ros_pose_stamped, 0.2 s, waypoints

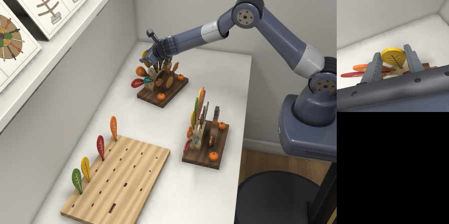R 782 -180 217, 65 -46 -61, -31 -89 34, 43. Base. Camera 380 1087 1096, 17 -72 -68, -97 -22 0
pose: {position: {x: 0.7823, y: -0.1796, z: 0.2175}, orientation: {x: 0.893, y: -0.075, z: 0.384, w: 0.224}}
gripper: {position: 0.0427}
base: {forward: 0.0000, left: 0.0000, turn_left: 0.000}

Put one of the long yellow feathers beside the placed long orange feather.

pose: {position: {x: 0.7804, y: -0.1847, z: 0.2016}, orientation: {x: 0.893, y: -0.075, z: 0.383, w: 0.225}}
gripper: {position: 0.0317}
base: {forward: -0.0001, left: -0.0009, turn_left: 0.000}
